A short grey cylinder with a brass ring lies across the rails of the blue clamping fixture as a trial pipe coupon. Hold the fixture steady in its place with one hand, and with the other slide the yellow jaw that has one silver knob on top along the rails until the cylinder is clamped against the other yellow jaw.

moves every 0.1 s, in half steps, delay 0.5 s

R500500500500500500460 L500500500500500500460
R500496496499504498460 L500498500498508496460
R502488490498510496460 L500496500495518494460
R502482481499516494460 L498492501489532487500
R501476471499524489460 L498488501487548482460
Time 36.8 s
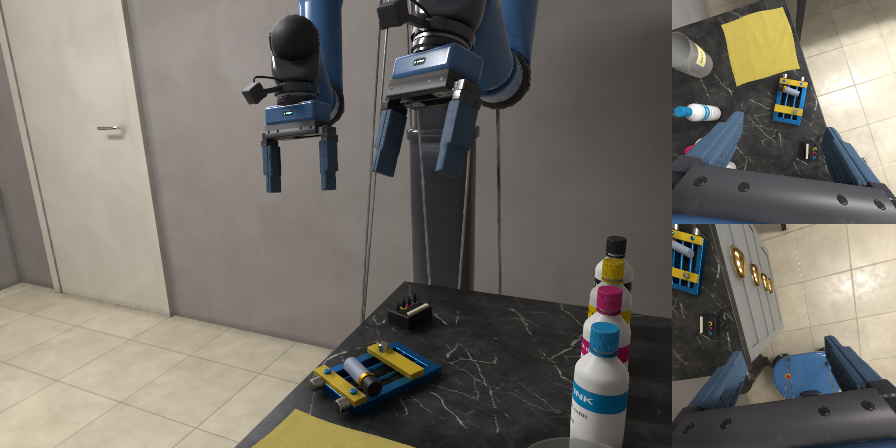C516 R485546460498597477413510549094e493519548 L522530398473591468442512581094e569509483

R501470464498530486460 L496486502484560476460
R502468462498532486460 L496488500482564476472
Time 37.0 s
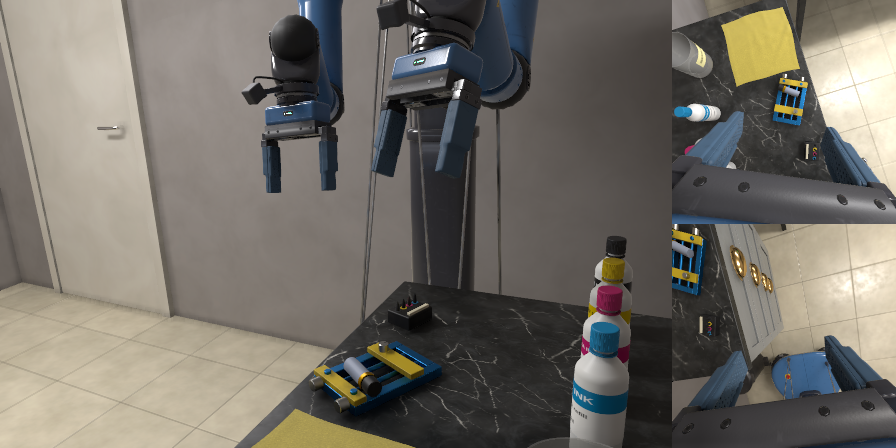C516 R485546460498597477413510549094e493519548 L522530398473591468443512581094e569509483

R501466460498534486469 L496486500482566476500
R501466460499534485500 L496484502483566475500
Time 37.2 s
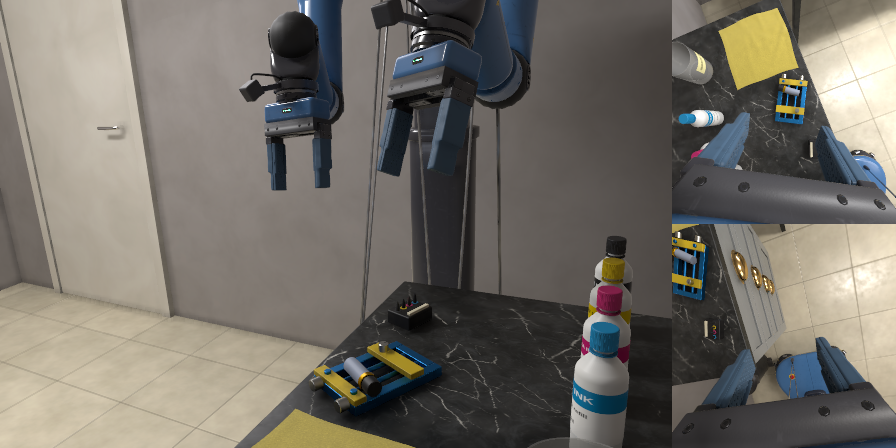C516 R485545459499597476416512553067e492518547 L522529398473591468451516586073e568509483

R503466461499534485500 L496484502483566475500
R503466459499534485500 L496486502483566475500
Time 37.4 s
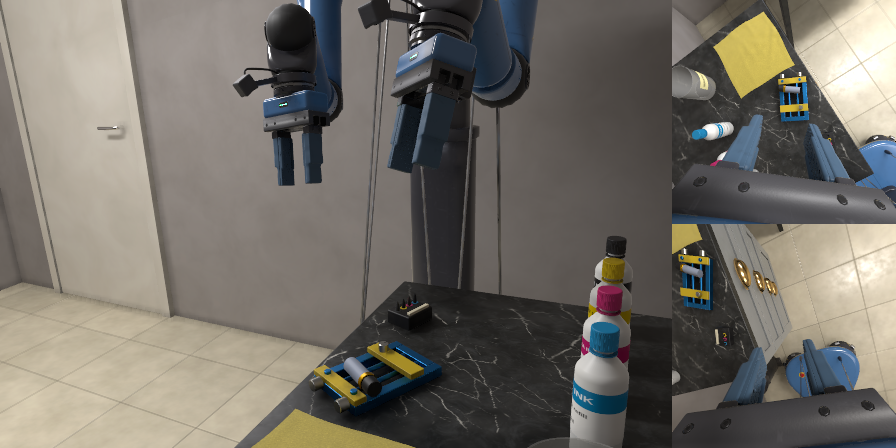C516 R485542455501597476423516562038e492517543 L521528398474591468472524593044e568508483

R503468459499534485500 L496486500483566477500
R501468460499534485500 L496486500483566477500
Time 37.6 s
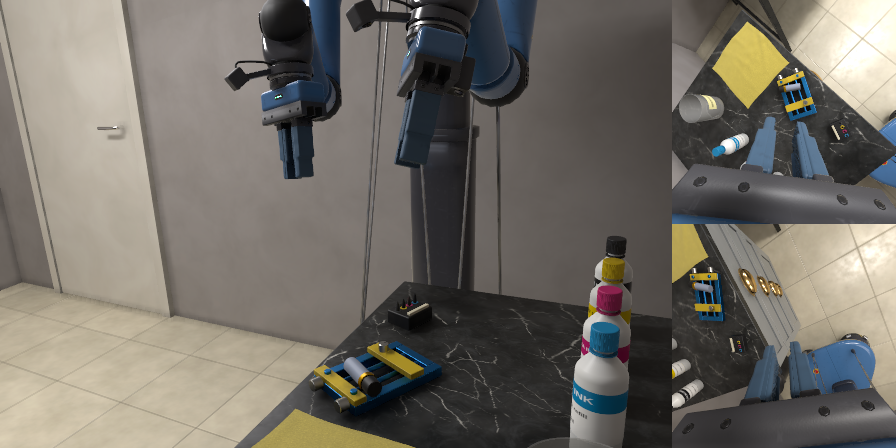C516 R486538450503597475432521571010e491515539 L521527398475591468498533595023e567508482

R503470459500534482500 L498486501483566475500
R503470459500534482500 L496486502483566475500
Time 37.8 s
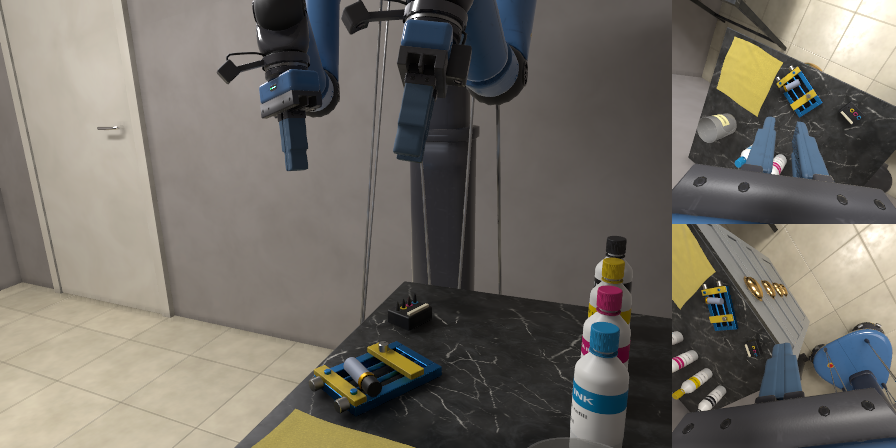C516 R486535446506596474444524579000e490512534 L520525399475592469526537589023e566507481

R501470460501534484500 L496486502484566476500
R502470457501534484500 L496486500486566476500
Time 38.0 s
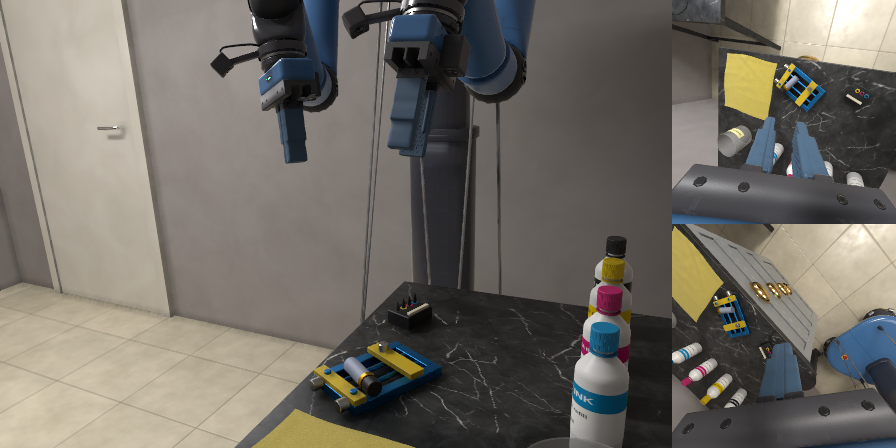C516 R486531441508596473456528586000e490509530 L520523399476592469551539577023e566506481

R502472457503534483500 L496486500486568476500
R502472457503534483500 L495486503484568476500
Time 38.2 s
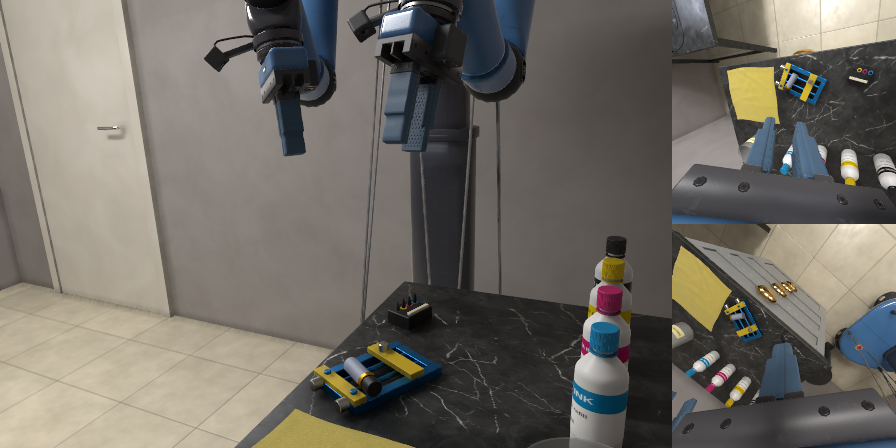C516 R486528437510595472470530591000e489506526 L519522399476592469572538558023e565506480

R501472455503534483500 L495486503484566476500
R501474455502536481500 L496486500486566476500
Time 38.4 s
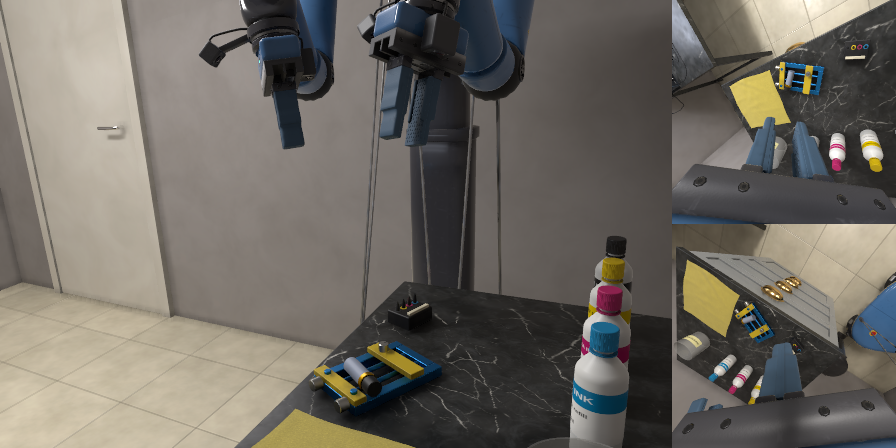C516 R486524432513595471485531594000e488503522 L519520399477592469587534535023e564505480

R502476457502536481500 L496486500486566476500
R503478454505534482500 L494486501486566476500
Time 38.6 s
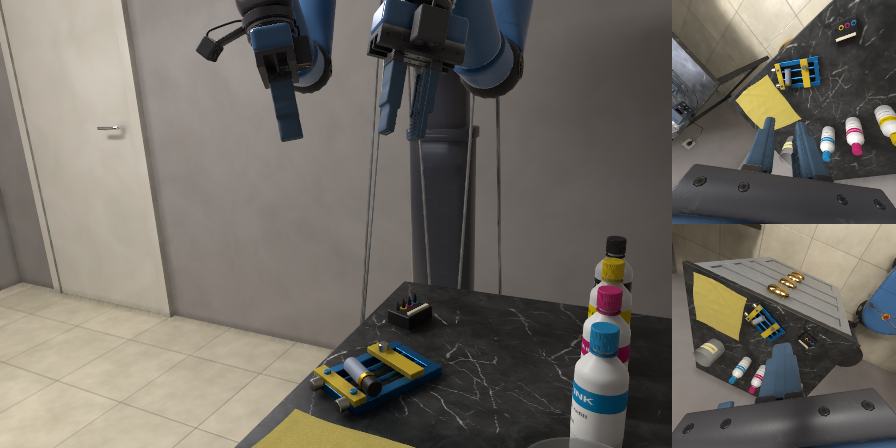C516 R487521427515594470499531595000e487499518 L518519399478593469596526510023e564504479

R502478453505534482500 L494486501486568476500
R502480453505536482500 L494488501487568477500
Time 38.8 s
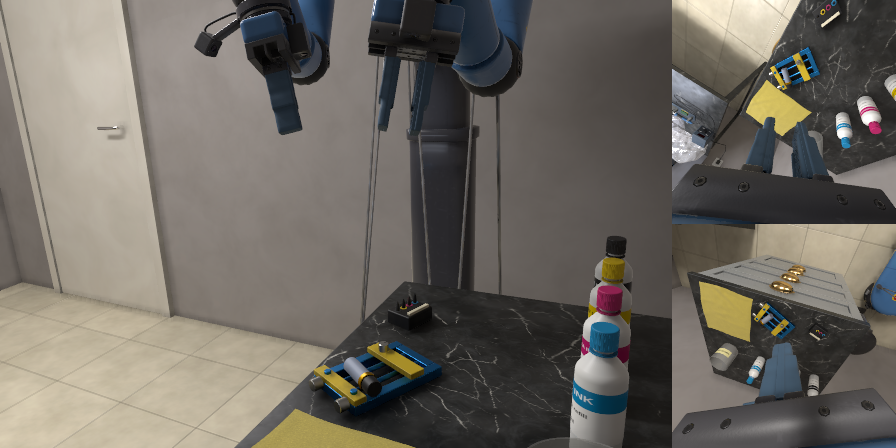C516 R487518422517594469514529595000e487495514 L518517399478593469597517483023e563503478

R504484452504536480500 L494488501487566477500
R503486450504534480500 L492488502487566477500
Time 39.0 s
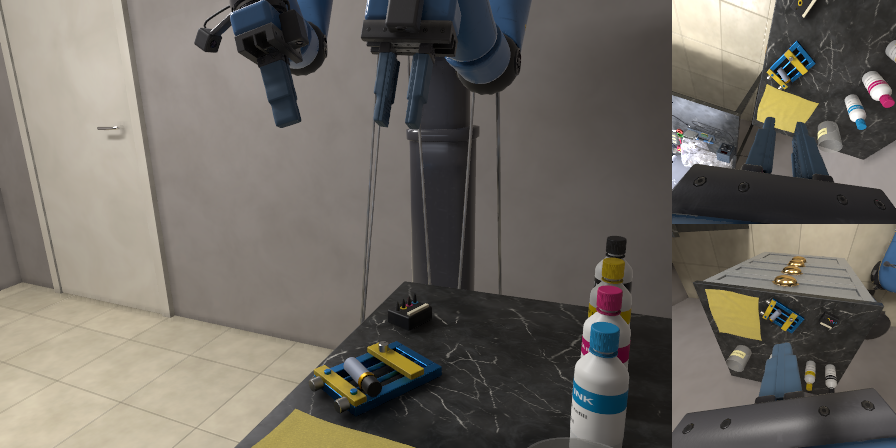C516 R487516418519593468526527593000e486491510 L517516399479593470593509464023e562502477

R501492451505534482500 L490492503487564477500
R501496455506532484500 L490498503488560479500
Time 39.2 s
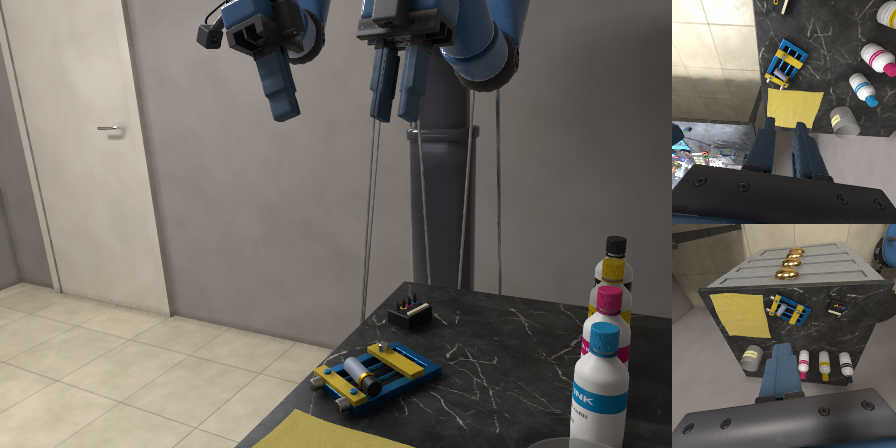C516 R487514413521592467540522589000e485486507 L517515399480593470581498441023e561501477

R501498464505524487500 L492502502491550482500
R501500475502516490500 L496502500494534487500
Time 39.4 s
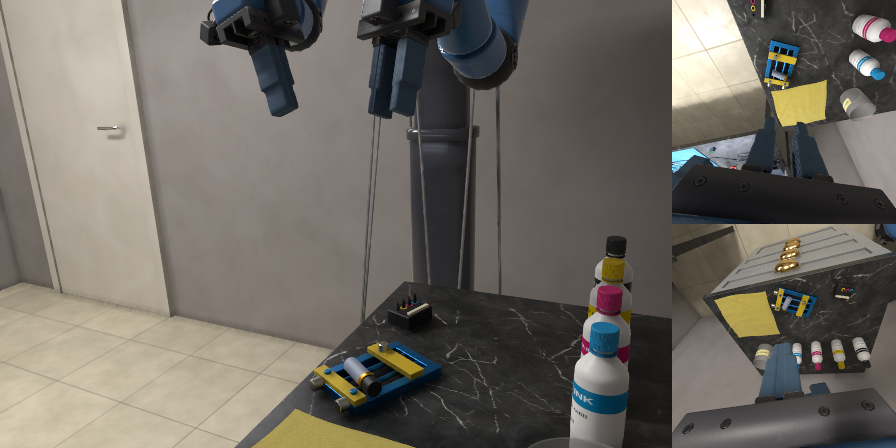C516 R487511406524591466556516581000e484480503 L516513399481594470557486419023e560500476

R500500487502510495500 L498502501497518495500
L499500503499508498500
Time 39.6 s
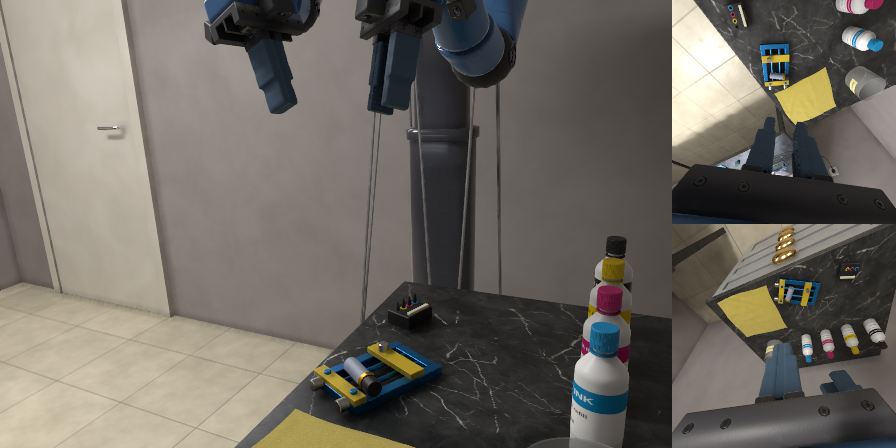C516 R487510400526590464568510573000e484474500 L515512399481594470533478408023e559499475

hold
R501500502
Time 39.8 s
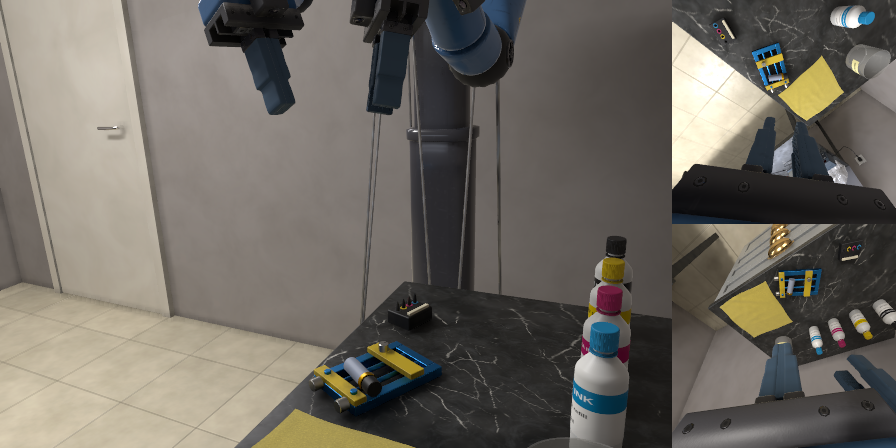C516 R487510396527589464575505567000e483466497 L514512399482594470515473405023e559499475

L500500500
hold
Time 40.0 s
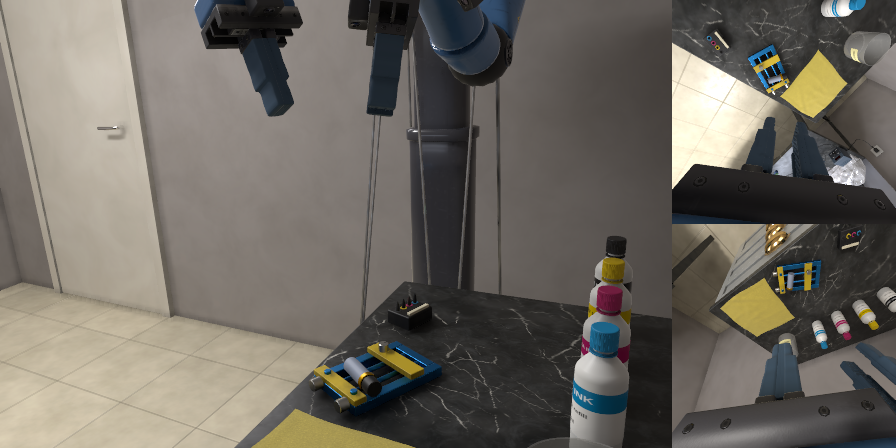C516 R488510393528589463579500561000e483460494 L513512399483594471499470405023e558499475

hold
R500506500e501512502 L500504500e501508502
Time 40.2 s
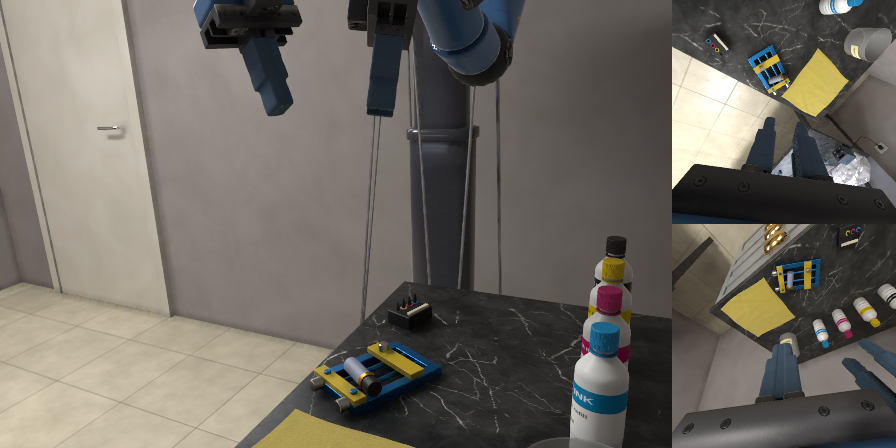C516 R487510393528589463580500560000e483457494 L513512399483594471496470405023e558499475

R500514500e501522502 L501514502e501518502
R501524502e501530502 L501524502e501526502
R500532500e500536500 L500532500e501534502
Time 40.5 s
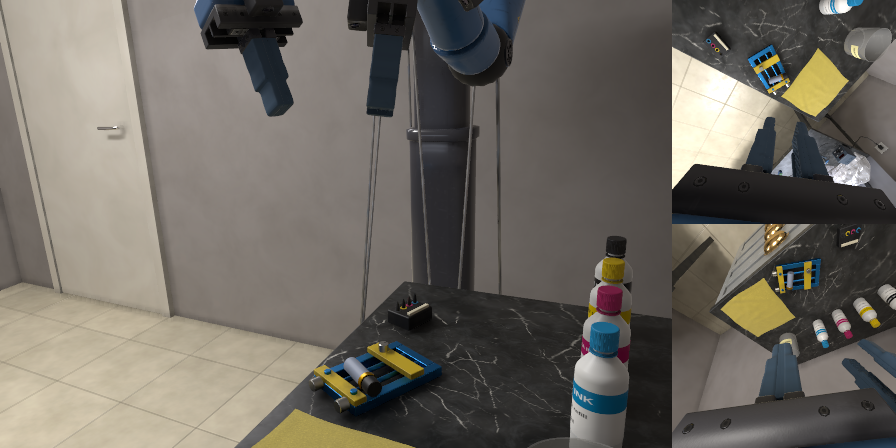C516 R487510393528589463580500560000e483457494 L513513399483594471497470405023e558499475

R500544500e500542500 L500542500e501542502
R500550500e500544500 L500550500e502546504
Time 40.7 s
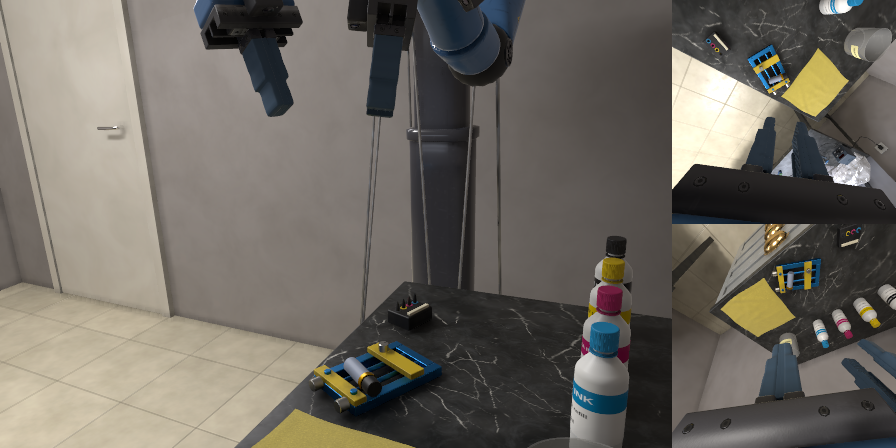C516 R487510393528589463580500560000e483457494 L513513399483594471497470405023e558499475

R502552499e500544500 L500554500e503546505
R502550499e500544500 L500550500e502546504
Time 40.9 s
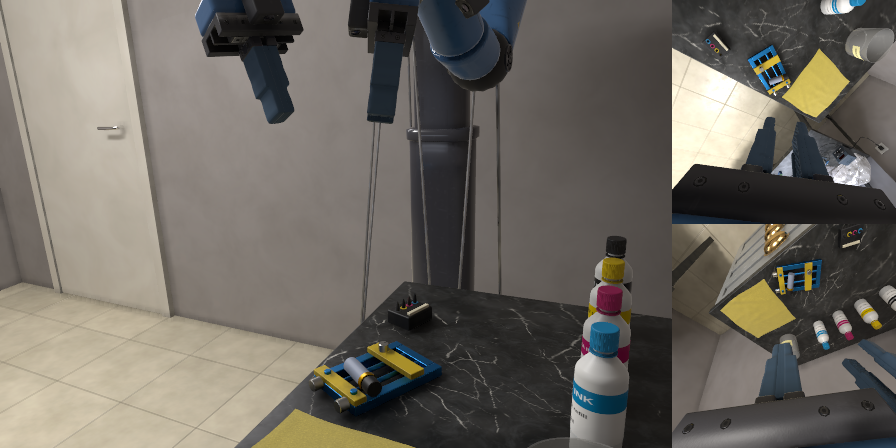C516 R488513393528588463580500560000e483460494 L513515399483594471497470405023e558501475

R500542500e500544500 L500542500e501544502
R500542500e498544501 L501542502e501544502
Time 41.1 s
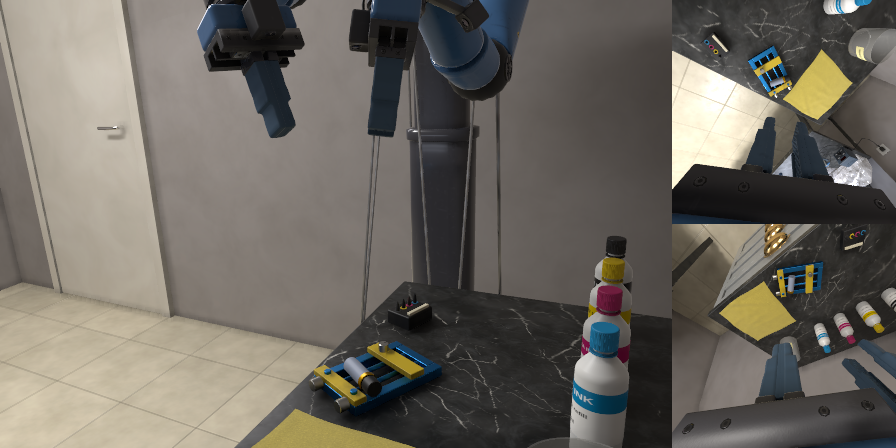C516 R488517393528589463580500560000e483464494 L513519399483594471497470405023e558504475

R500542500e500544500 L501542502e501544502
R500542500e500546500 L500542500e501544502
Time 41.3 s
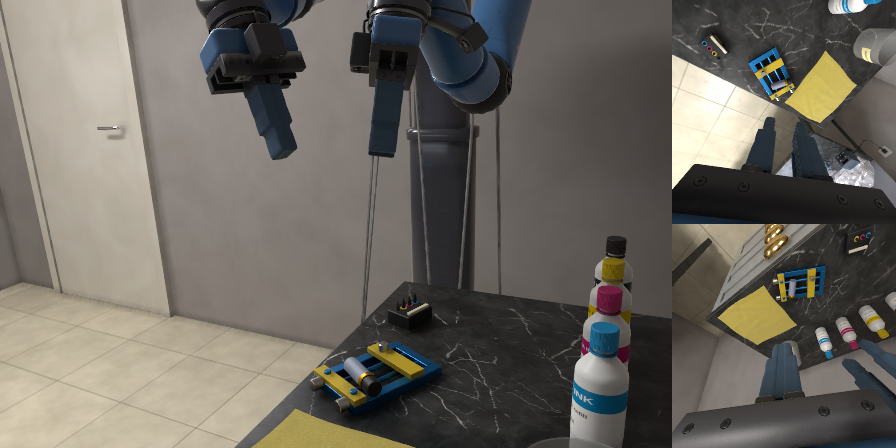C516 R488523393528589463580500560000e483469494 L513525399483594471497470405023e558510475

R500542500e498546501 L500542500e501544502
R500542500e498546501 L500542500e501544502
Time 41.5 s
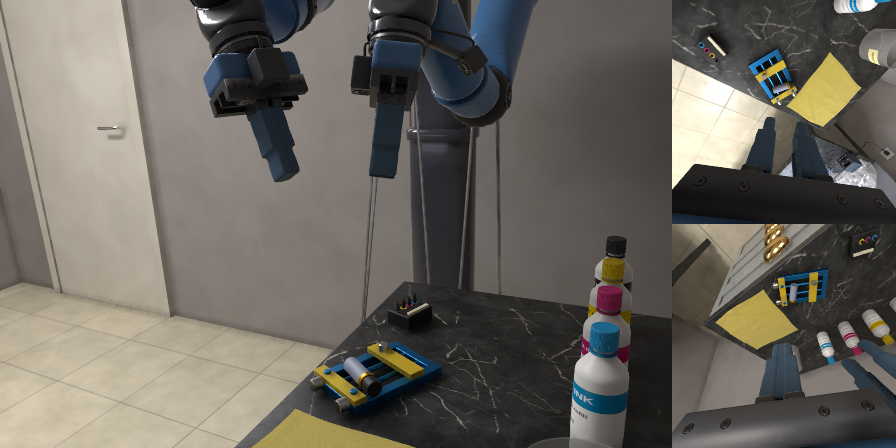C516 R488529393528589463580500560000e483473494 L513531399483594471497470405023e558515476

R500544500e500546500 L501544502e501544502
R500544500e500546500 L501544502e501544502
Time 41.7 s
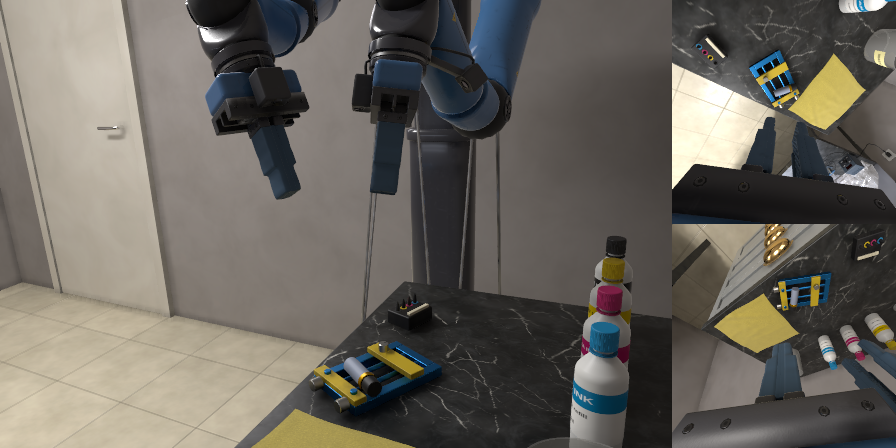C516 R488534393528589463580500560000e483478494 L513536399483594471497470405023e558520476

R500544500e500546500 L500544500e501544502
R500542500e500546500 L500542500e501544502
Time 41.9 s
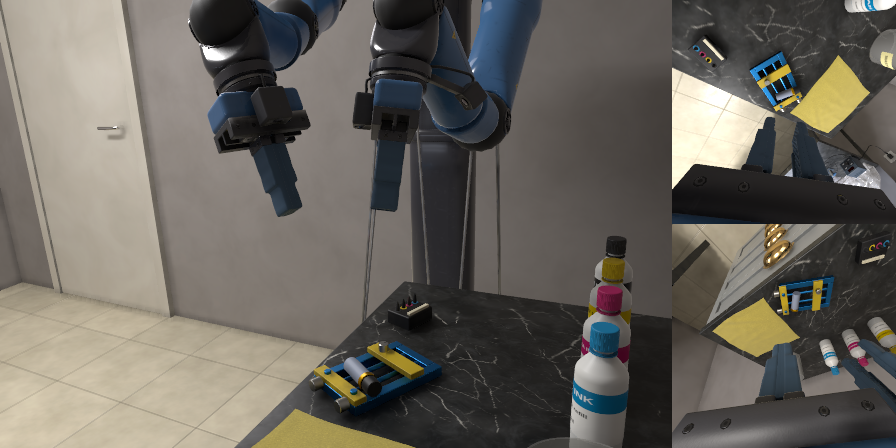C516 R488538393528588463580500560000e483483494 L513541399483594471497470405023e558525476

R500542500e500546500 L500542500e501544502
R500542500e500546500 L500542500e501544502
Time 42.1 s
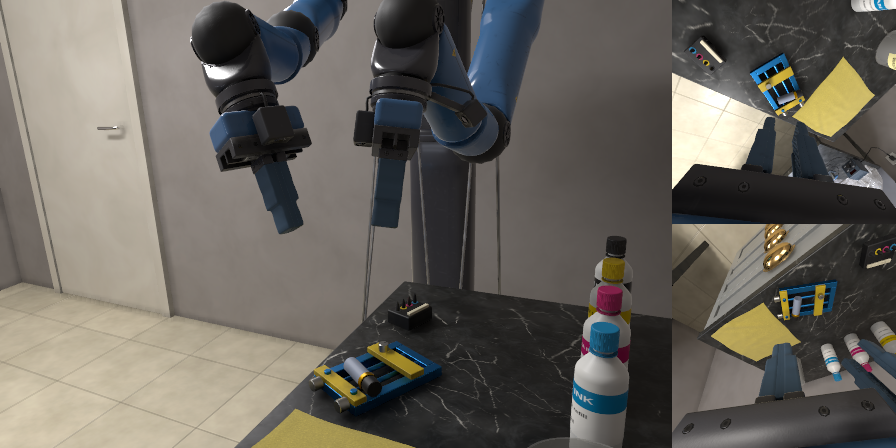C516 R488543393528588463580500560000e483488494 L513546399483594471497470405023e558530476

R500544500e500546500 L500544500e501544502
R500542500e500546500 L501542502e501544502
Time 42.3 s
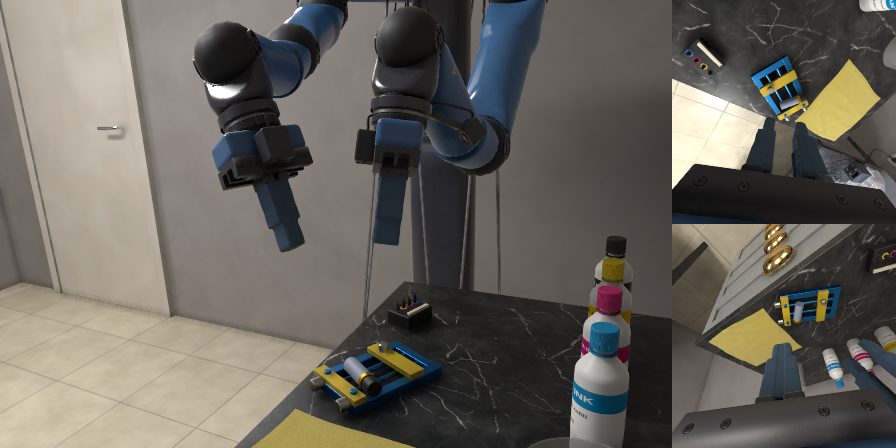C516 R488547393528588463580500560000e483493494 L513550399483594471497470405023e558535476

R500534500e500546500 L501534502e499542498
R500524500e500540500 L500524500e498534496
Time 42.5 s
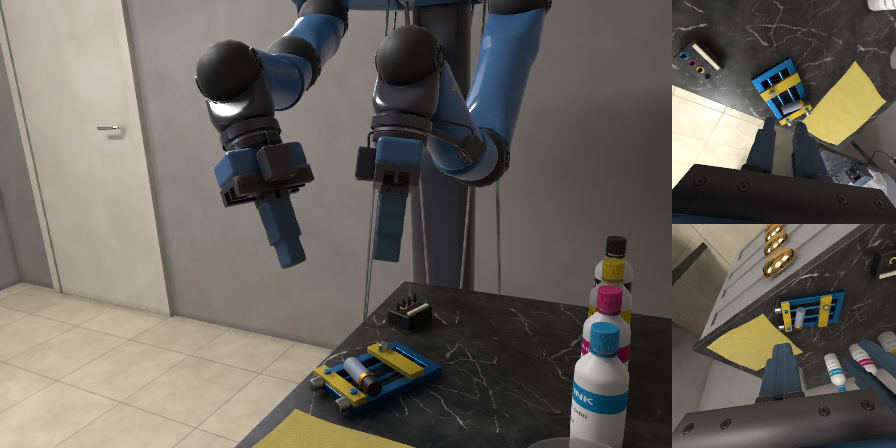C516 R488553393528588463580500560000e483498494 L513556399483594471497470405023e558540476

R501516502 L500514500
L500506500
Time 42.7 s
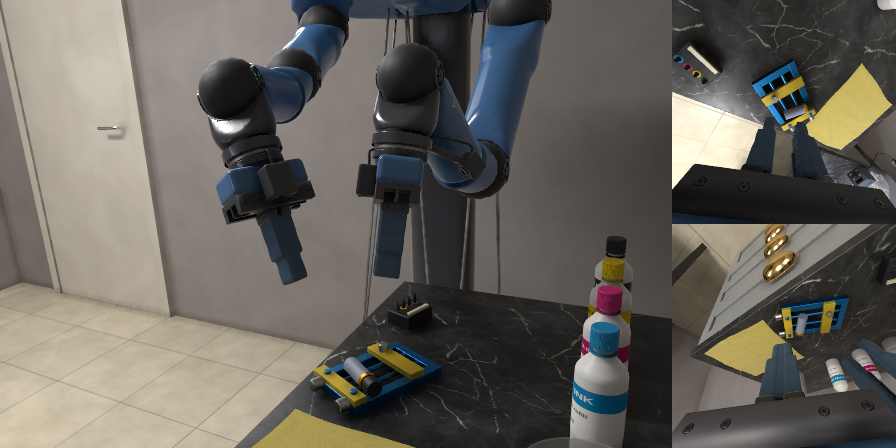C516 R488558393528588463580500560000e483503494 L513561399483594471497470405023e558545476

hold
hold
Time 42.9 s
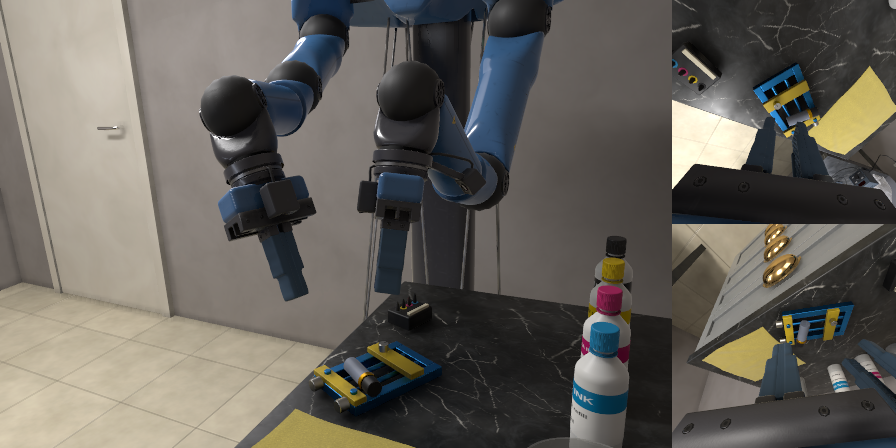C516 R488562393528588463580500560000e483508494 L513564399483594471497470405023e558550476

hold
hold
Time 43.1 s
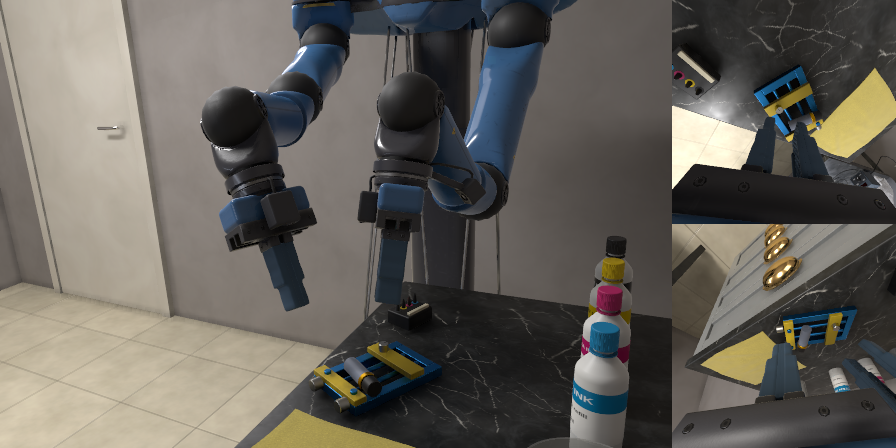C516 R488565393528589463580500560000e483513494 L513567399483594471497470405023e558554475

R506504495493500495500 L501506497505500496500
R513508489486500489500 L502512495508498489500
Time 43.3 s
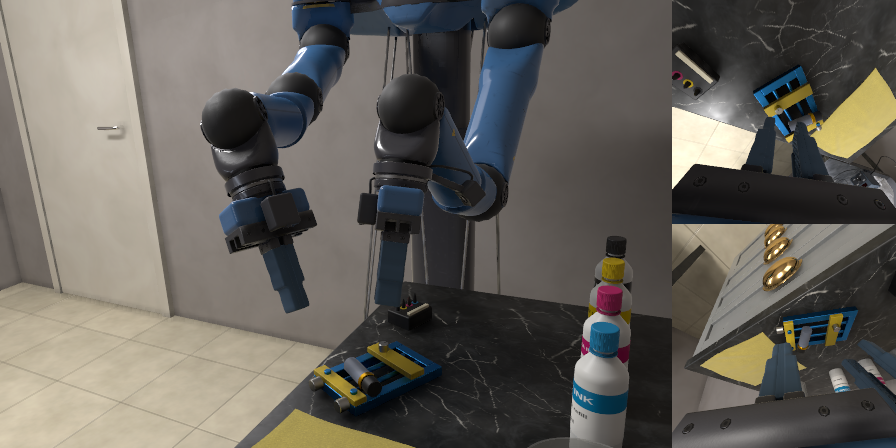C516 R488566393528589463580500560000e483513494 L513568399483594471497470405023e558554475

R517516485482500486500 L502516495513498485500
R521518483477500484500 L502522495516498483500
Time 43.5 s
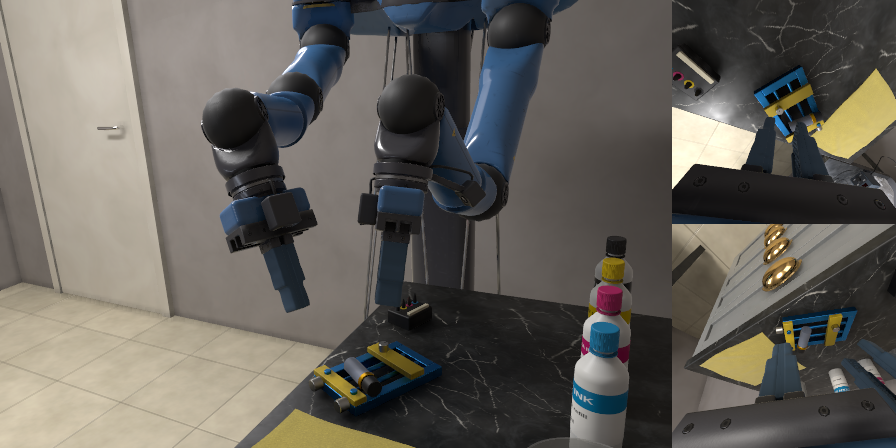C516 R488566393528589463580500560000e483513494 L513568399483594471497470405023e558554475

R519524484473500482500 L502526495519498480500
R516530488474500479500 L501526497519500480500
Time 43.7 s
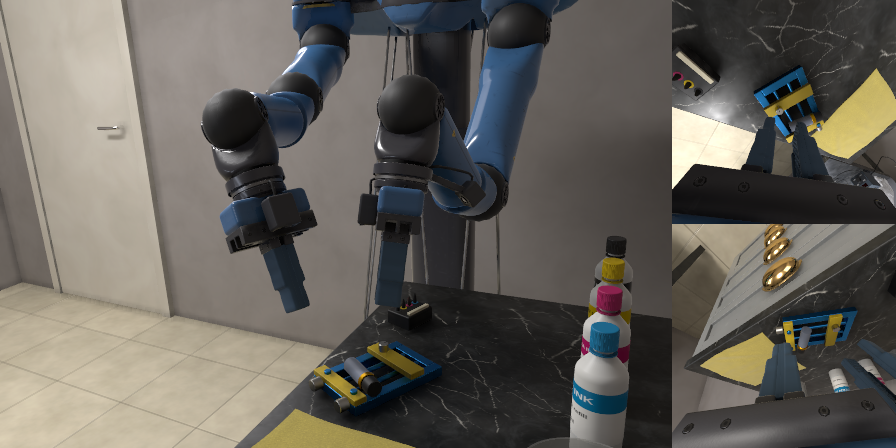C516 R488566393529588462580500560000e483513494 L513568399483594471497471405023e558554475

R510530493475500481500 L500522500517500481500
R506530495477500484500 L503520501514498482500
